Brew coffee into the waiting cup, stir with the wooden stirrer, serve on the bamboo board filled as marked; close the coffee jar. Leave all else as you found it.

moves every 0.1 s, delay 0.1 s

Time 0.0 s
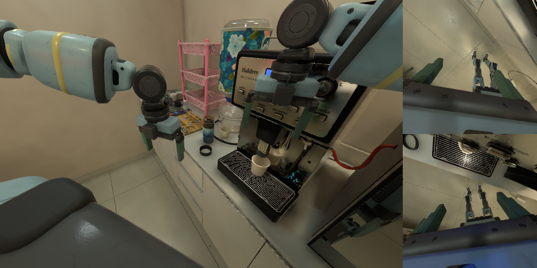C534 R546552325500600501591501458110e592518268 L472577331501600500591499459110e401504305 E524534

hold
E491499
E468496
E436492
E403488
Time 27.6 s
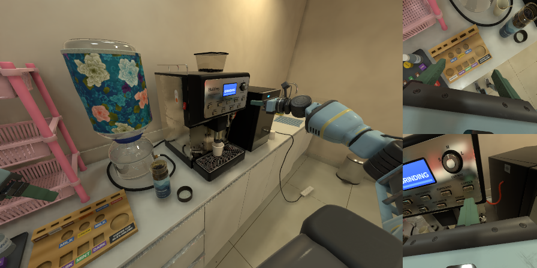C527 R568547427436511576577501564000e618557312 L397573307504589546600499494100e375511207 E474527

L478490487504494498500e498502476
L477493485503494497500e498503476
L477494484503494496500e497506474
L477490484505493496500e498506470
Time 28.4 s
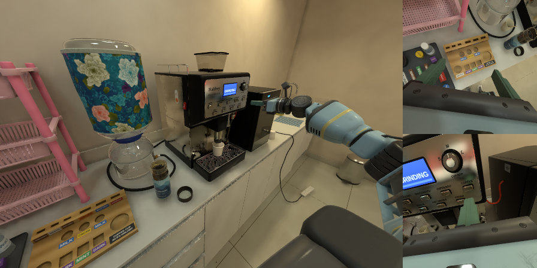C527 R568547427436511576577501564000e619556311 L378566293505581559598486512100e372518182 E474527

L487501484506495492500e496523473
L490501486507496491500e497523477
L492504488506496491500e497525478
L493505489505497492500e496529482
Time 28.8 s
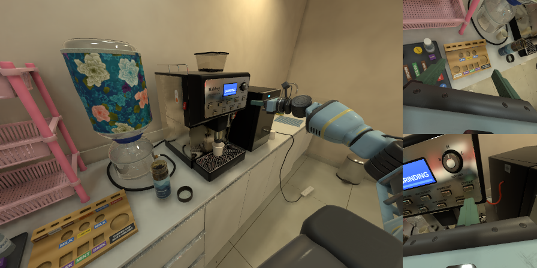C527 R568547427436511576577500564000e618556312 L372566286510573568594471517100e371529171 E474527

L493509490504498492500e496530486
L494511492502498494500e496530490
L495513494500498495500e495531495
L498514497499499495500e495531499
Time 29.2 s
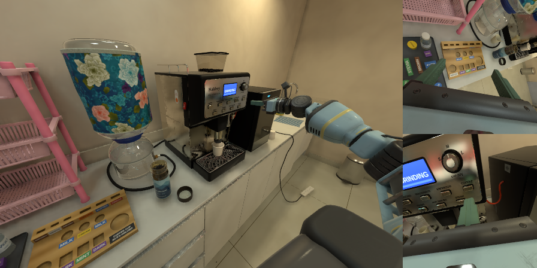C527 R568547427436511576577501564000e618557312 L369571282516568571590459519100e369543166 E474527

L501514499499500495500e495530502
L506517503498502496500e494530507
L509514507498503497500e495530512
L513516511498504497500e494528518
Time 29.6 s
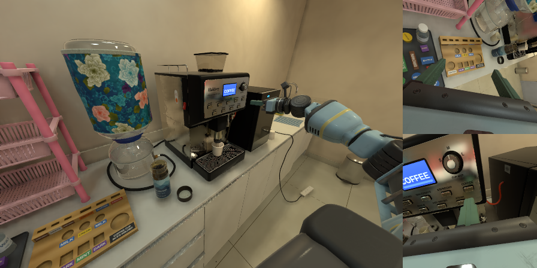C527 R568547428436510576577500564000e618557312 L370577283521568570587455518100e366557170 E474527

L516509514498505498500e494521518
L519507515498506500500e494519524
L521511517497507500500e493518528
L521507518497507501500e494513529
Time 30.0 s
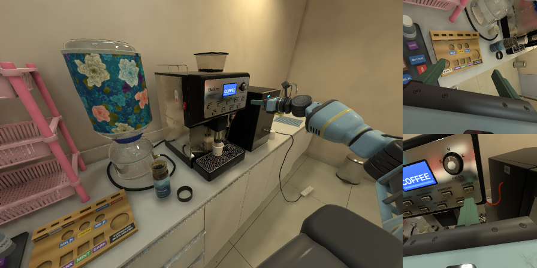C527 R568547427436511576577501564000e618556312 L378582289529570565588453512100e363565180 E474527

L522503518497507503500e495508530
L522500517497508505500e496504530
L522502516497508505500e497502531
L521499516497507506500e498498530
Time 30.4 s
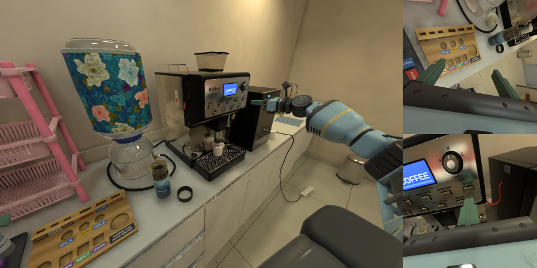C527 R568547427436511576577501564000e618556312 L388583297532575558591459503100e361568193 E474527

L520497515497507507500e499495531
L519497514497506507500e499493529
L518497513497506508500e500490527
L516496512497505509500e501488526
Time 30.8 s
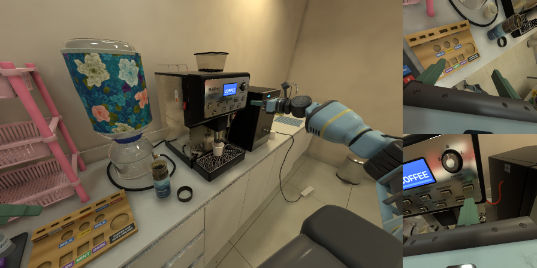C527 R568547427436511576577501564000e618556312 L396582302529580552595468497100e361565206 E474527

L514494510498505509500e502487524
L512495509498504509500e502487521
L511494508498503509500e503486519
L510494507498503508500e504486517
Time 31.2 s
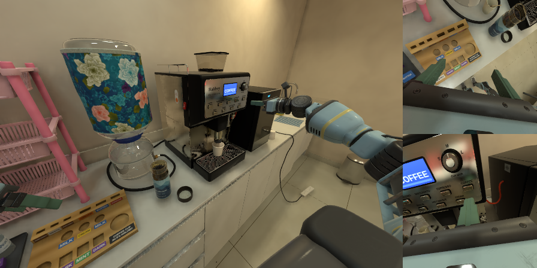C527 R568547427436511576577500564000e618556311 L403580307519586547598483491100e362559216 E474527

L508495506498503508500e503487515
L505496505499502507500e503489513
L505496504499502506500e503490511
L504494503499502506500e503490509
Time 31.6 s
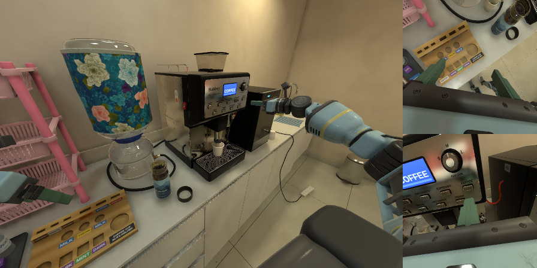C527 R568547427436511576577501564000e618556311 L405578309512589544599492488100e364553222 E474527

L503497503499501505500e503492507
L502498503500500504500
L501498502500500503500
L501500500
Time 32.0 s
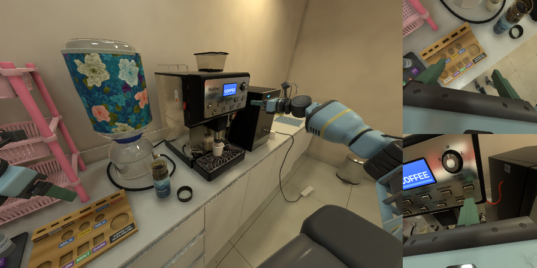C527 R568547427436510576577500564000e618556312 L406577311506590543599499486100e365551225 E474527

R500500500
L500499500
hold
hold
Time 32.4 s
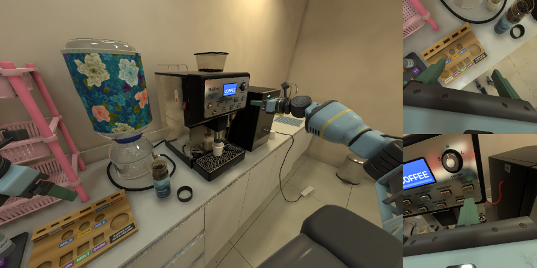C527 R568547427436511576577500564000e618556312 L406577311506590543599500486100e365551225 E474527

hold
hold
hold
hold
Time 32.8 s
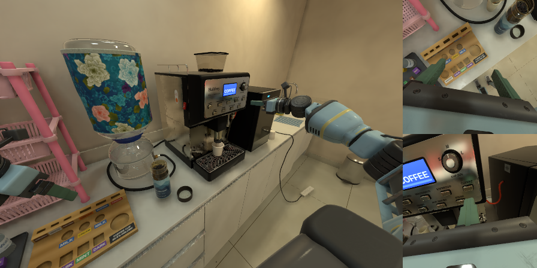C527 R568547427436511576577500564000e618556312 L406577311506590543599500486100e365551225 E474527

hold
hold
hold
hold
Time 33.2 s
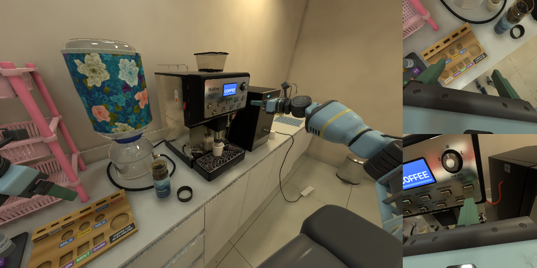C527 R568547427436511576577500564000e618556312 L406577311506590543599500486100e365551225 E474527

hold
hold
hold
hold
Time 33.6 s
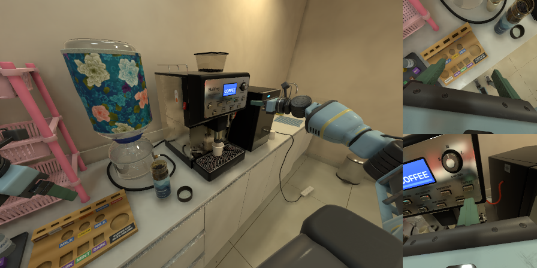C527 R568547427436511576577500564000e618556312 L406577311506590543599500486100e365551225 E474527

hold
hold
hold
hold
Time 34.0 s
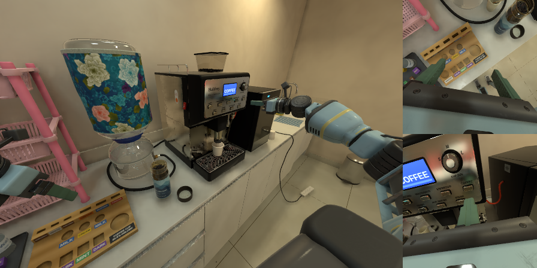C527 R568547427436511576577500564000e618556312 L406577311506590543599500486100e365551225 E474527

hold
hold
hold
hold
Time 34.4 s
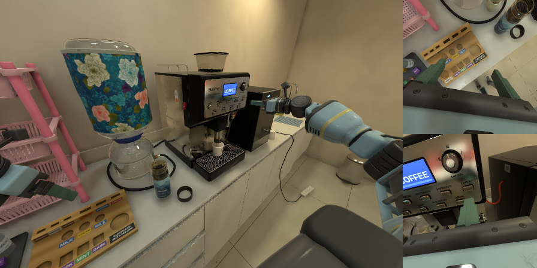C527 R568547427436511576577500564000e618556312 L406577311506590543599500486100e365551225 E474527

hold
hold
hold
hold
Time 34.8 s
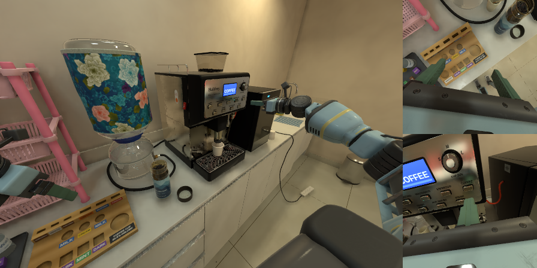C527 R568547427436511576577500564000e618556312 L406577311506590543599500486100e365551225 E474527

hold
hold
hold
hold
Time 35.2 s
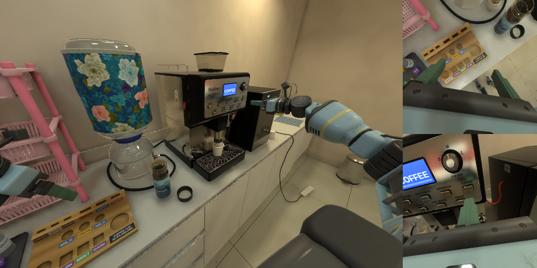C527 R568547427436511576577500564000e618556312 L406577311506590543599500486100e365551225 E474527

hold
hold
hold
hold
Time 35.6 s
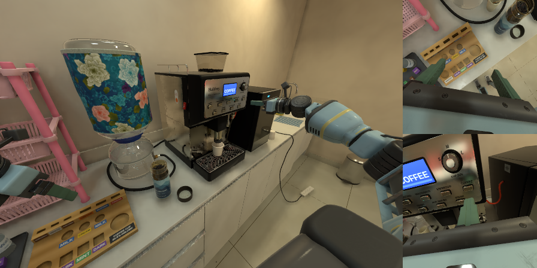C527 R568547427436511576577500564000e618556312 L406577311506590543599500486100e365551225 E474527

hold
hold
hold
hold
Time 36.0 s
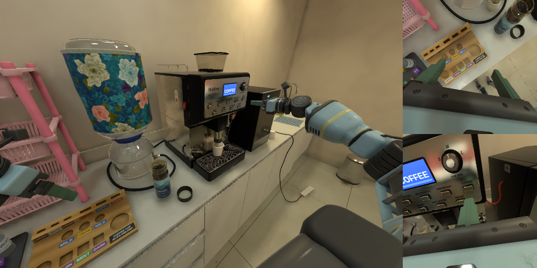C527 R568547427436511576577500564000e618556312 L406577311506590543599500486100e365551225 E474527

hold
hold
R509500489
R517503479500500499540
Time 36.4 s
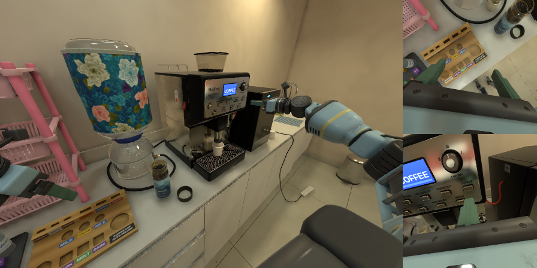C527 R569547425436511576577500564000e620557310 L406577311506590543599500486100e365551225 E474527

R511515478498500498540
R497530482495500496540
R482544491493500494540
R472552498492500493540
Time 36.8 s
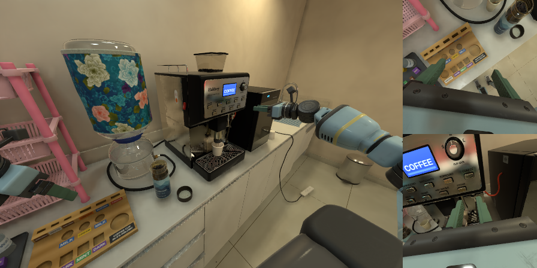C527 R570556418437517576577500564042e625557304 L406577311506590543599500486100e365551225 E474527

R469556500492500493540
R470555499492500493500
R471555499492500493500
R471555499492500493500e486503516
